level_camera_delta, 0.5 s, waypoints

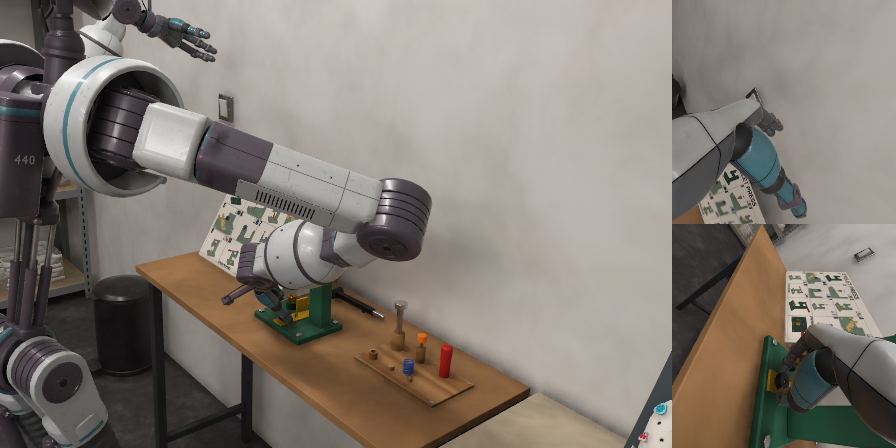R -95 793 1569, 48 85 22, -31 -7 95, 12, tips 16 36 153, 28 79 155, 9 56 79. L -365 192 2080, 96 27 -9, 4 -44 -90, 119, tips 21 14 152, 30 -130 154, 6 -130 154. Base. Camera 837, 2 33 94, 100 -5 0

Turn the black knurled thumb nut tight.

R502500500500546498488t512531489i500469488m500500500 L500500500t500500500m500500500 B500500500
